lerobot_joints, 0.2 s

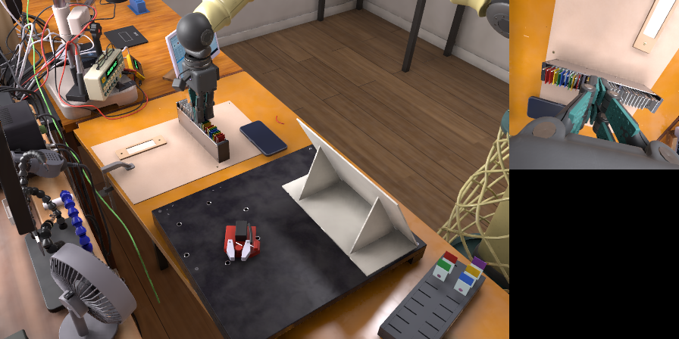R joints 146 75 14 94 -78 -69 12, 631 -694 101, 0 0 -100, -5 -100 0, 0. Torso joints 605. Base. Camera 1157 195 824, -46 -59 -67, -78 62 -1
{"j1.pos": 145.8, "j2.pos": 74.9, "j3.pos": 14.2, "j4.pos": 94.3, "j5.pos": -78.4, "j6.pos": -68.8, "j7.pos": 11.6, "grip.pos": 0, "t1.pos": 605.5, "forward.pos": 0.0, "left.pos": 0.0, "turn_left.pos": 0.0}

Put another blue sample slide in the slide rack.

{"j1.pos": 145.5, "j2.pos": 74.9, "j3.pos": 14.2, "j4.pos": 94.3, "j5.pos": -78.4, "j6.pos": -68.4, "j7.pos": 11.6, "grip.pos": 0, "t1.pos": 605.5, "forward.pos": 0.1, "left.pos": 0.1, "turn_left.pos": 0.0}
